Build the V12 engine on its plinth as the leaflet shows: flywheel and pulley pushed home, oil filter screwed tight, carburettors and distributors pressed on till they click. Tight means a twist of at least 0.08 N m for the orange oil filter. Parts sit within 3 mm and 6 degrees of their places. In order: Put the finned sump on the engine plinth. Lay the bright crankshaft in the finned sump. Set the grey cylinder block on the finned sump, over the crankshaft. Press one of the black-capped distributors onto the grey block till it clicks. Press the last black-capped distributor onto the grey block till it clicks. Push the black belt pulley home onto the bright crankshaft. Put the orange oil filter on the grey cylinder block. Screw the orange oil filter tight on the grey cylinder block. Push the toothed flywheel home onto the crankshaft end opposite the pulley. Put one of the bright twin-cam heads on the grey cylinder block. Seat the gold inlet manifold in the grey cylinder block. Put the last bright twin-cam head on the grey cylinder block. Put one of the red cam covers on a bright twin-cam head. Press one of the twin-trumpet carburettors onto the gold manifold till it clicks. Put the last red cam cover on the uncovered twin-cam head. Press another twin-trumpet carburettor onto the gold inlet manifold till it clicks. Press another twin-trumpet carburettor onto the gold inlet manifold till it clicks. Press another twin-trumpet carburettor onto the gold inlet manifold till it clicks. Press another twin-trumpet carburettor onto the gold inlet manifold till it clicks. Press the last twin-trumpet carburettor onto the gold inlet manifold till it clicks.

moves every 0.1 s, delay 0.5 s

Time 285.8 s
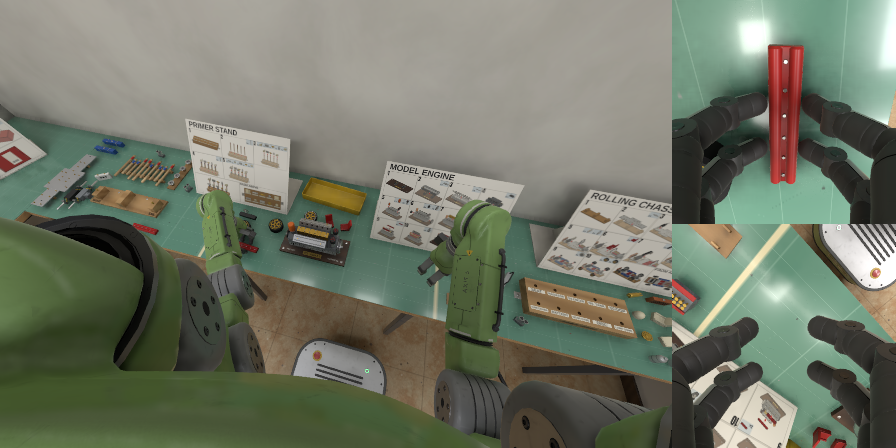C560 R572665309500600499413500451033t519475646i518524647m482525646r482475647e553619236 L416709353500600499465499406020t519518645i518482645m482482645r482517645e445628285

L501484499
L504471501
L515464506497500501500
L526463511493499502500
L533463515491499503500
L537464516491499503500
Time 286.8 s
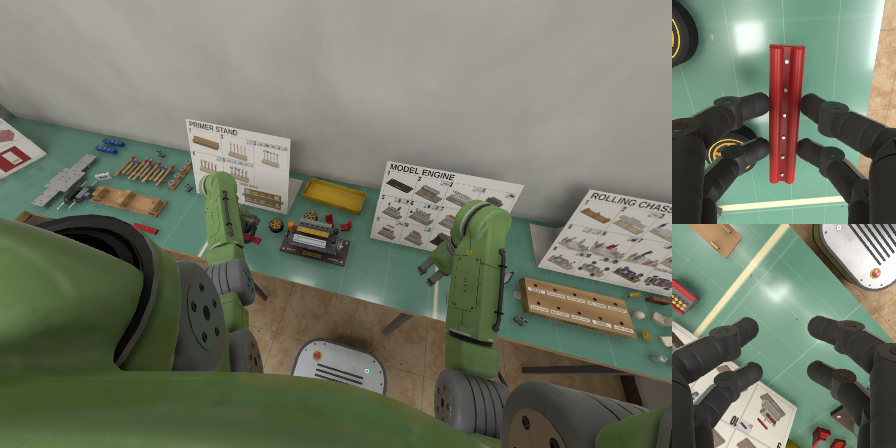C560 R572665309500600499413500451033t519475646i518524647m482525646r482475647e553619236 L425691357497600492466491406019t519518646i518483646m482482646r482517646e448621289

L546476511490498503500e518481532
Re500500501 L551485508490498503500e522488531
L553495505490499502500
L553502502491499502500
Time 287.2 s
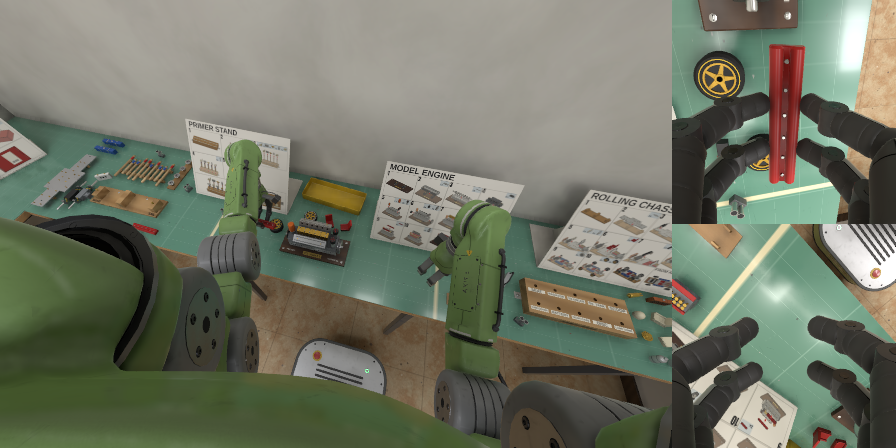C560 R571665309500600499413500451033t519475646i518524647m482525646r482475647e553619236 L442676364493597478469477408019t519518646i518483646m482482646r482517646e453609300

L552505500492499502500
L548506499492499502500
L539507498494499501500
L528508497496499501500
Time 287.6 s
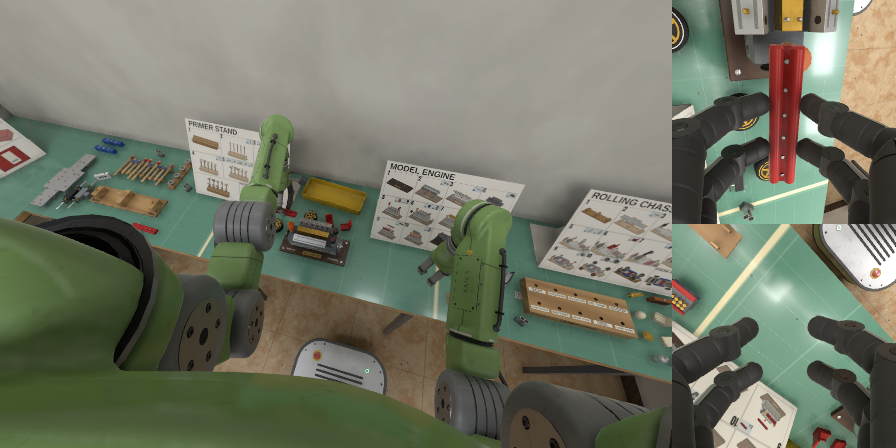C560 R571664309500600499413500451033t519475646i518524647m482525646r482475647e553618235 L463669367489593464472463411019t519518646i518483646m482482646r482517646e462602313

L514512493498499500500
L504513491
L499509493
hold
